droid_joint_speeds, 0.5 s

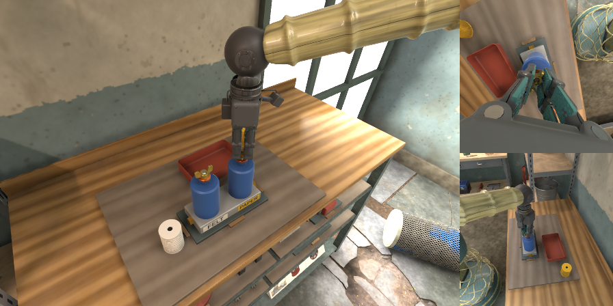R joints 138 17 56 99 -45 -72 -8, 675 72 200, -1 0 -100, -93 37 1, 16. Torso joints 469. Camera 247 270 593, 71 -27 -65, -35 -94 1

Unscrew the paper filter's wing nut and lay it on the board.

[-0.29, 0.14, 0.39, -0.01, -0.31, -0.26, -1.88, 0.92, -0.001]
